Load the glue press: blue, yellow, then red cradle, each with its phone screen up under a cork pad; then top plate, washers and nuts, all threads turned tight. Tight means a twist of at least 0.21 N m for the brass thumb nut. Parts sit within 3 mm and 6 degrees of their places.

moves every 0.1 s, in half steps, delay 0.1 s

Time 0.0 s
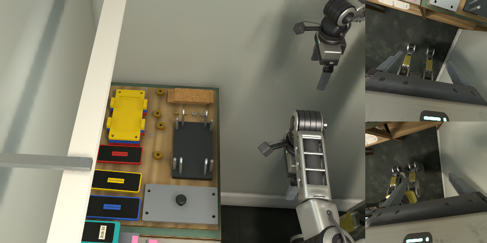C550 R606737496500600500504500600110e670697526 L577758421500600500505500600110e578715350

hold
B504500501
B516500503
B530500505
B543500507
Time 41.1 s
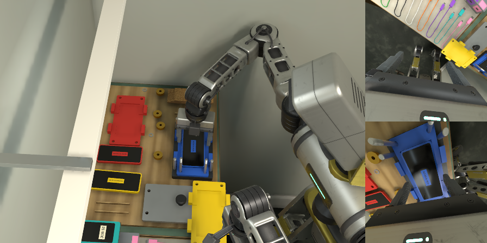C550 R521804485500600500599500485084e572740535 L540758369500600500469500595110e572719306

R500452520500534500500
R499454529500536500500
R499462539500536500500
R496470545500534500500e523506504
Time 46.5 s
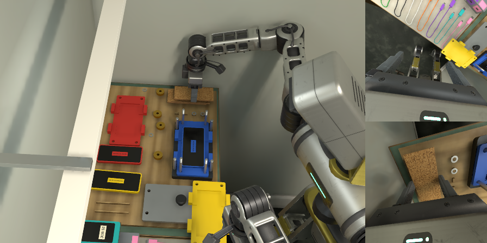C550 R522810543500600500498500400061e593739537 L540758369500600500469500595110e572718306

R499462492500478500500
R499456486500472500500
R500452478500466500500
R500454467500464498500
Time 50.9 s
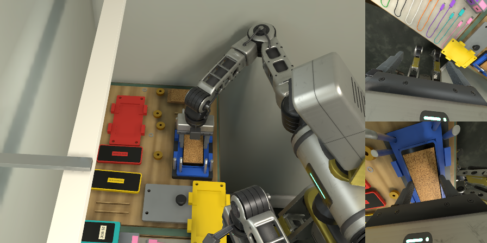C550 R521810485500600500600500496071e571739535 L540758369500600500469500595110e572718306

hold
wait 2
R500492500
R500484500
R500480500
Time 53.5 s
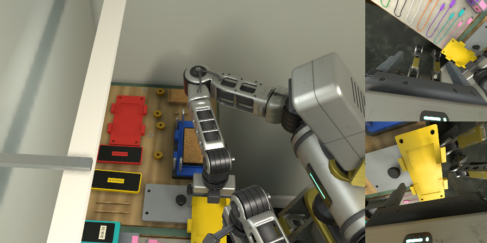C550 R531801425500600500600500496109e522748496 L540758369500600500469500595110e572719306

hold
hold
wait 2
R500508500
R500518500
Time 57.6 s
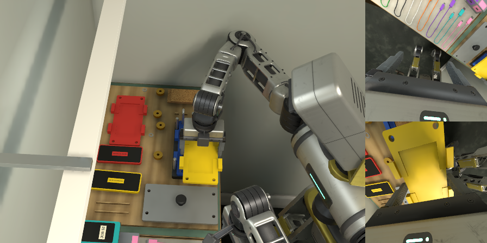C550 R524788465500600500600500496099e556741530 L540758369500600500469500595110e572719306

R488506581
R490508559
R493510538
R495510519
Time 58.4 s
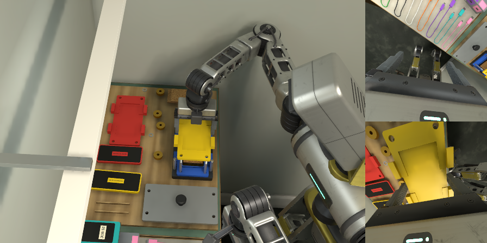C550 R521792485500600500600500496099e573740535 L540758369500600500469500595110e572719306

hold
hold
hold
R500500500
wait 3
R500502500
R500506500
R502508500500498500500
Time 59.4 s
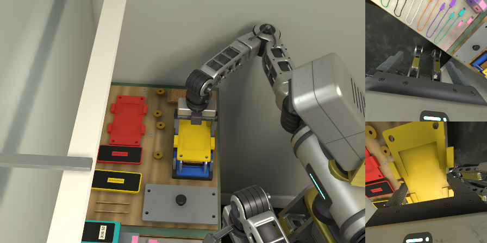C550 R521793485500600500600500496099e573740535 L540758369500600500469500595110e572719306

R502508500
R500510500500500500500
R500510500
R500510500
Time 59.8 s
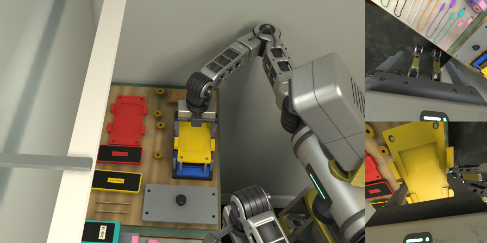C550 R521795485500600500600500497099e573740535 L540758369500600500469500595110e572719306

R500510500
R500510500
R500510500
R500510500
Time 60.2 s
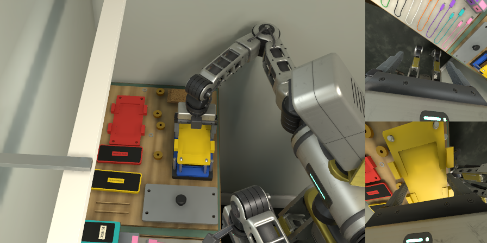C550 R521797485500600500600500497099e573740535 L540758369500600500469500595110e572719306

R500510500
R500510498
R500510500
R500510500
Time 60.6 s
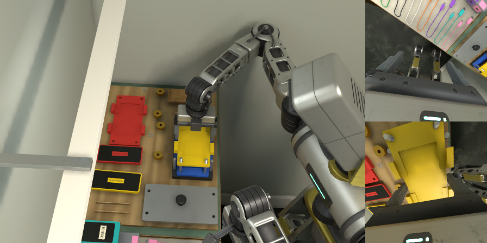C550 R521800485500600500600500497099e573740535 L540758369500600500469500595110e572719306

R500508500
R500508500
R500510500
R500510500
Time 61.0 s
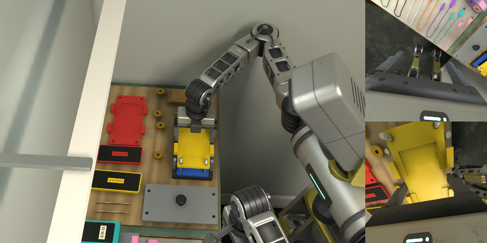C550 R521802485500600500600500497099e572740535 L540758369500600500469500595110e572719306

R500510500
R500510500
R500510500
R500510500
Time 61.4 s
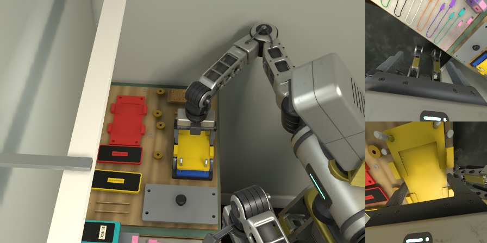C550 R521805485500600500600500497099e572740535 L540758369500600500469500595110e572719306

R500510500
R500510500
R500510500
R500510500
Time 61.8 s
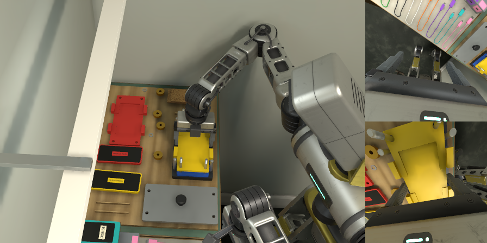C550 R521807485500600500600500497099e572740535 L540758369500600500469500595110e572719306

R500508500
R500506500
hold
R500500500500500500511
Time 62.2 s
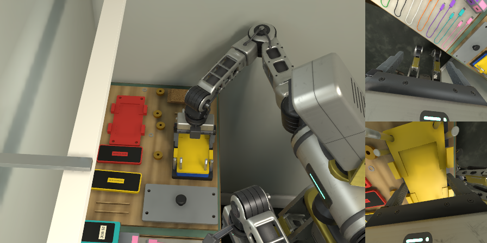C550 R521809485500600500600500497099e571740535 L540758369500600500469500595110e572719306

hold
hold
hold
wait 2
R500490500
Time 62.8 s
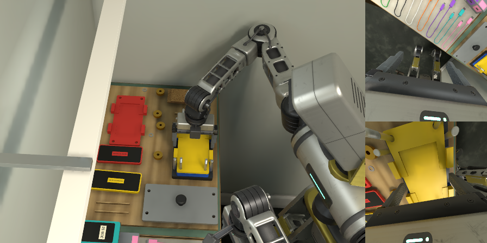C550 R521809485500600500600500497110e571740535 L540758369500600500469500595110e572719306

R500482500
R500478500
R500480498500498500470
R493484495500492500500
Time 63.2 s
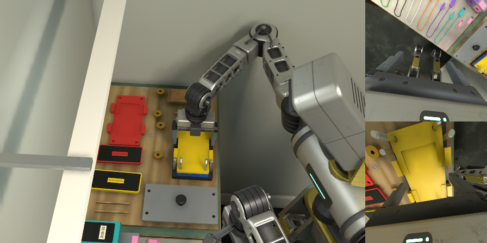C550 R521805485500600500600500497108e572739535 L540758369500600500469500595110e572719306

R484490491500486500500
R473492485500480500500
R462492479500474500500
R455496476500468500500
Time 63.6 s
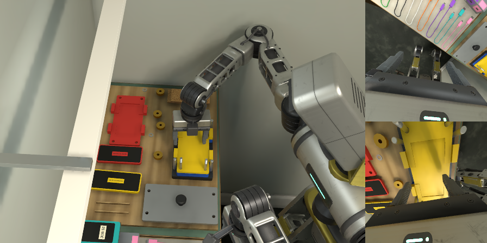C550 R516803482500600500600500509080e568740534 L540758369500600500469500595110e572719306

R453498474500464500500
R453498474500464500500
R452498472500466500500e447504475
R450498472500466500500e449500477
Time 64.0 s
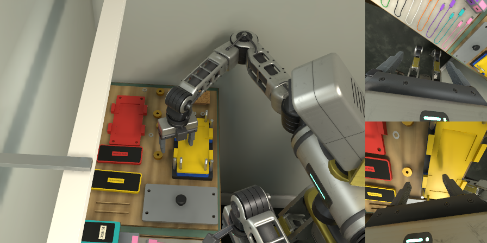C550 R506802477500600500593500536080e557743530 L540758369500600500469500595110e572719306

R451500474500464500500e452502472
R451500474500464500500e454504472
R453500474500466500500
R453500474500466502500
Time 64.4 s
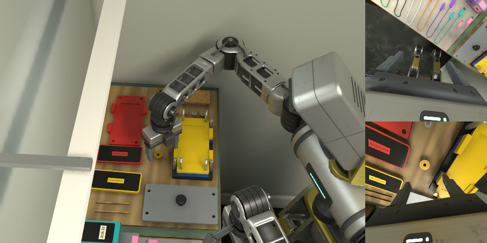C550 R495802471501600500580500560080e546743524 L540758369500600500469500595110e572718306

R452500472500464502500
R452502472500464500500
R451502474500464500500
R451502474500464500500
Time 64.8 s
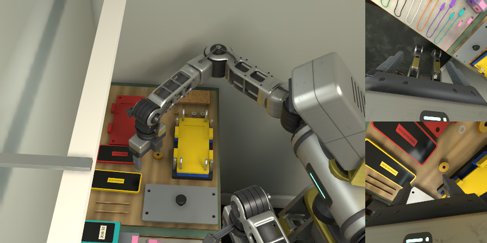C550 R484802465501600500561500579080e536744516 L540758369500600500469500595110e572718306

R452502472498466500500
R452500472498466502500
R451502474500464502500
R451502474500464500500
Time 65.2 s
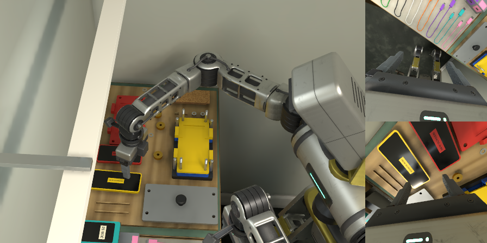C550 R473802459500600500538500593080e529745508 L540758369500600500469500595110e572718306

R455504474500466500500
R459504477500470502500
R467504484500476502500
R477504488500484500500
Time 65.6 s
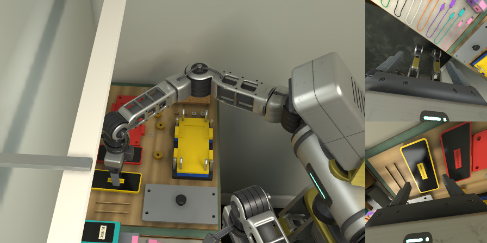C550 R464803453500600500514500599080e522746497 L540758369500600500469500595110e572718306

R488504492500490500500
R495502497
hold
hold
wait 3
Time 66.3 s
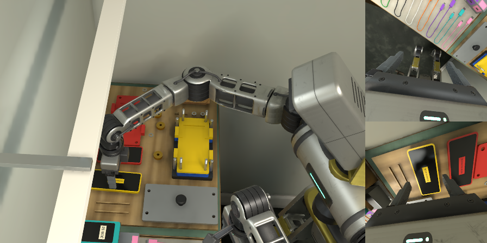C550 R461804452500600500507500600080e520746493 L540758369500600500469500595110e572718306

hold
R500508500
R500518502
R498530502
R498540502
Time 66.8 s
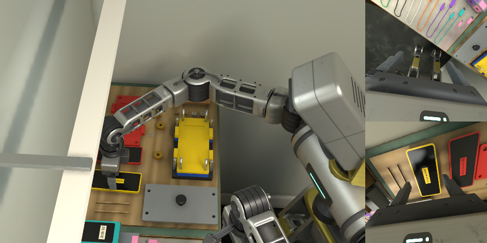C550 R461806452500600500508500600080e520747493 L540758369500600500469500595110e572718306

R498538502
R498526502500502500500
R500518500
R500512500
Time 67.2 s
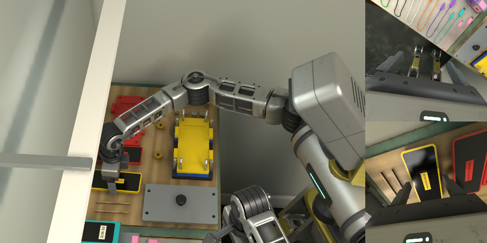C550 R461814453500600500508500600080e520750493 L540758369500600500469500595110e572718306

R500506500
hold
R500500500500500500460
R500500500500500500460
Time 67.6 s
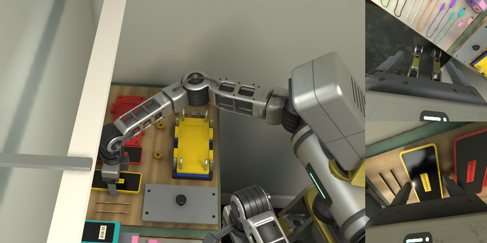C550 R461815453500600500508500600080e520751492 L540758369500600500469500595110e572718306

R500500500500500500460
R500500500500500500490
R500500500500500500490
R500500500500500500490
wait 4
R500492500
R500484500
R500478500500502500500
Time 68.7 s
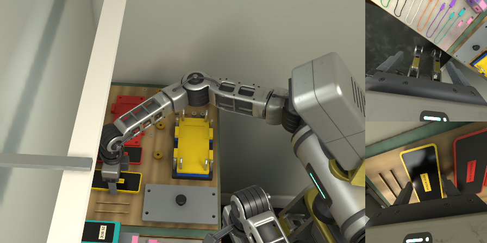C550 R461814453500600500508500600070e520751493 L540758369500600500469500595110e572718306

R502476500500508500500
R509468504500516500500
R516460509500522500500
R529454515500528500500
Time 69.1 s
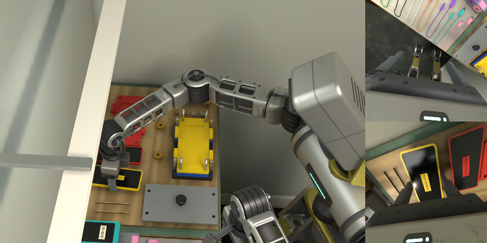C550 R462809453500600500515500599070e521749494 L540758369500600500469500595110e572718306

R540452521500534500500
R550456528500536500500
R554462529500536500500
R556468530500536500500
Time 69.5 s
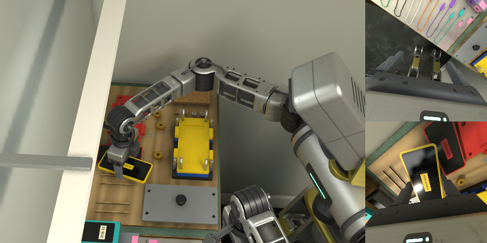C550 R470799458500600500538500592070e526745504 L540758369500600500469500595110e572718306

R559470532500538498500
R559472532500538498500e541484547
R559474532500536500500
R559476532500536500500
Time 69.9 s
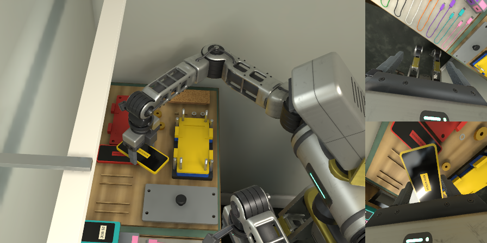C550 R483792465500600500563500578070e535742515 L540758369500600500469500595110e572718306

R561478532500536498500
R561480532500536498500
R561484532500538500500
R561488534500538500500
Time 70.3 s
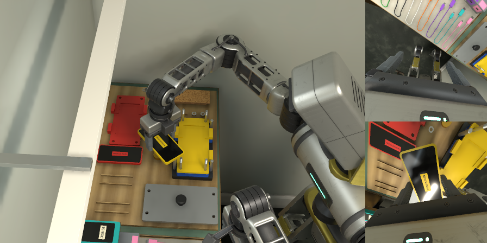C550 R496788472500600500582500557070e546741524 L540758369500600500469500595110e572718306

R563492535500536500500
R563500533500536498500
R561510532500536498500
R554526529500536500500
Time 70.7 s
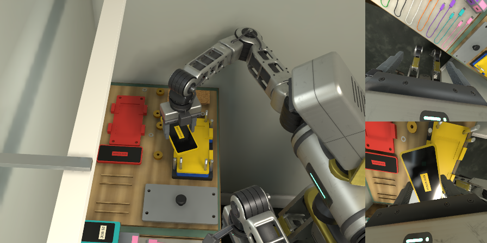C550 R510786479500600500595500531070e560740532 L540758369500600500469500595110e572718306

R545538524500536500500
R530544517500530498500
R516544509500524500500
R507532503500518500500
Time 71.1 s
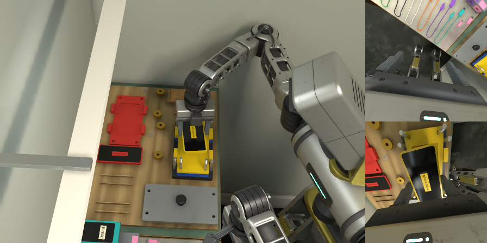C550 R520794485500600500600500505070e572740535 L540758369500600500469500595110e572718306

R502520502500510500500e498506500
R500524500e496508499
R498530500
R500530500
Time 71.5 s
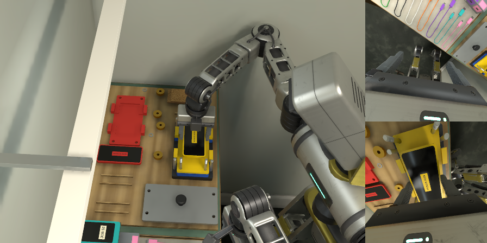C550 R521801485500600500600500496070e573740535 L540758369500600500469500595110e572718306

R500524500
R500512500
R500502500
hold
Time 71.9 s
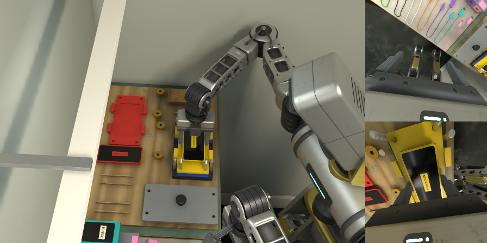C550 R521806485500600500600500496070e572740535 L540758369500600500469500595110e572718306

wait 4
R500500500502502500500
R500502500
R500504500
R500504500
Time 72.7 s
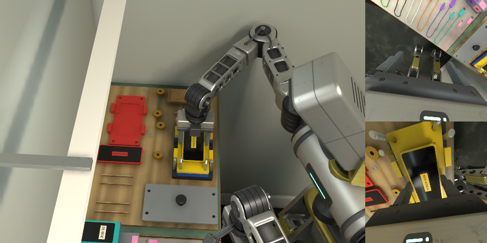C550 R521806485500600500600500496070e572740535 L540758369500600500469500595110e572718306

R500506500
R500506500
R500504500
hold
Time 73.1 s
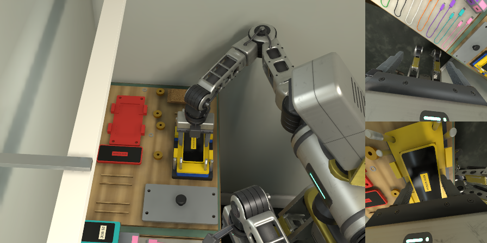C550 R521808485500600500600500496070e571740535 L540758369500600500469500595110e572718306

hold
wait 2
R500500502500500500510
R500500502500500500509
R500500500
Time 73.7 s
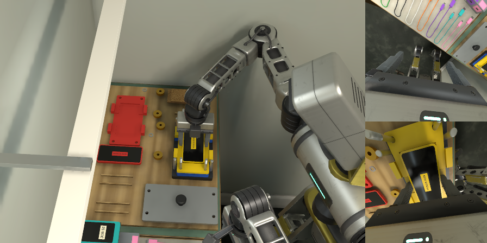C550 R521808485500600500600500496070e572740535 L540758369500600500469500595110e572718306

hold
hold
hold
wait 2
R500492500
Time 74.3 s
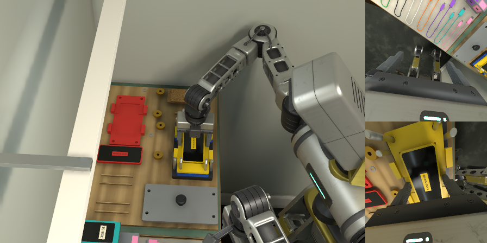C550 R521808485500600500600500496079e572740535 L540758369500600500469500595110e572718306

R500484500
R500482500500502500500
R500482500500506500492
R500478502500512500500
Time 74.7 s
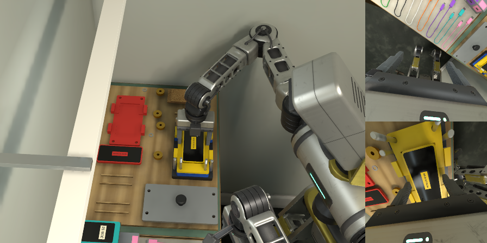C550 R521805485500600500600500495079e572740535 L540758369500600500469500595110e572718306

R501472506500518500500
R501464514500524500500
R498460523500530500500
R498464535500534500500
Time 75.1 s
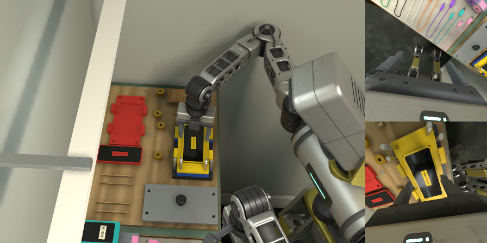C550 R521799487500600500598500482071e574740536 L540758369500600500469500595110e572718306

R500470543500536500500
R499478549500536500500e529504505
R497484553500534500500e529506503
R498490555502534500500
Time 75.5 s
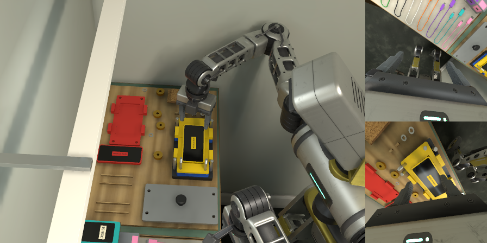C550 R521792496500600500590500456071e581740537 L540758369500600500469500595110e572718306

R500496555502536500500
R500498555500536500500
R498500555500534500500
R497502553502534500500
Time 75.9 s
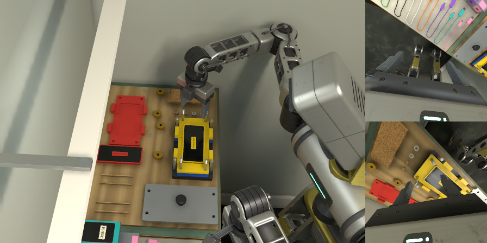C550 R520791508500600500575500434071e587740537 L540758369500600500469500595110e572718306

R497502553502536500500
R500504555500536500500e518504501
R500506555500534502500e514506499
R497508553500534502500
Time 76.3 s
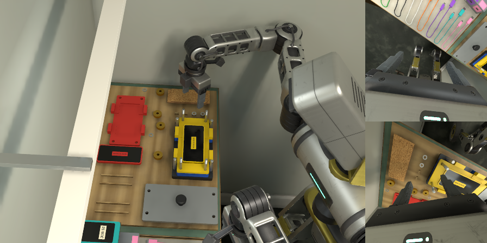C550 R520791520500600500554500416071e590740537 L540758369500600500469500595110e572718306

R497510553500536500500
R499514553502536500500
R499518551502534500500
R499522549500534500500
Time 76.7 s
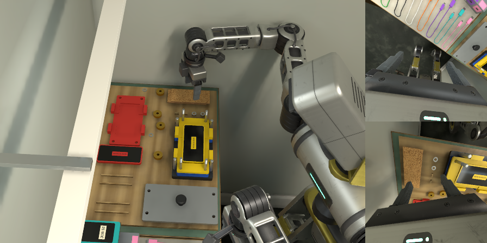C550 R520793532500600500529500404071e592739537 L540758369500600500469500595110e572718306

R498526545500534500500
R498528533500528500500
R500528520502522500500e496506501
R500522510502516500500e498506500
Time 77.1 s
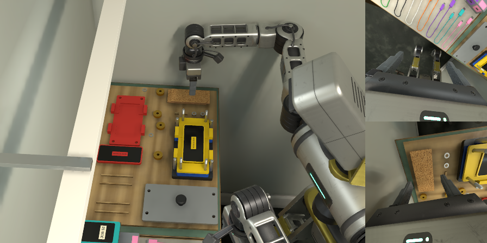C550 R519799542500600499505499400071e591739537 L540758369500600500469500595110e572718306

R500514502500510502500e498502500
R500506500e500500500
Re500500500
R500500500500500500500
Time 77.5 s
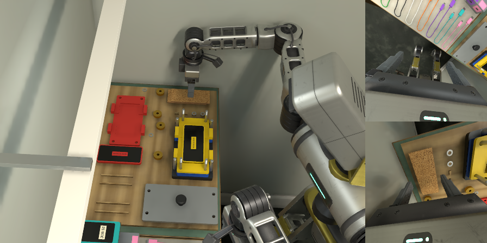C550 R519803543500600500496500400071e591740537 L540758369500600500469500595110e572718306

hold
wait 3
R500508500
R500516500
R500530500
